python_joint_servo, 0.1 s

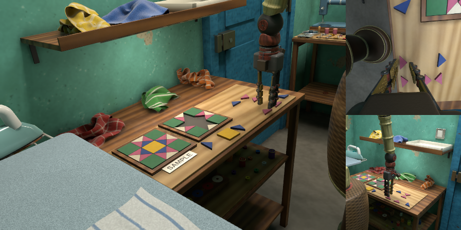R joints -1 16 44 107 0 14 -95, 449 10 817, 0 0 -100, 100 9 0, 35. Torso joints 261. Camera -150 893 1273, 72 -54 -43, -63 -77 -9
arm.servo_j([-0.022, 0.272, 0.761, 1.861, 0.009, 0.243, -1.652])
arm.gripper.move(0.035)
torso.move(0.261)

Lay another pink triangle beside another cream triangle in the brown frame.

arm.servo_j([-0.023, 0.292, 0.770, 1.849, 0.006, 0.228, -1.640])
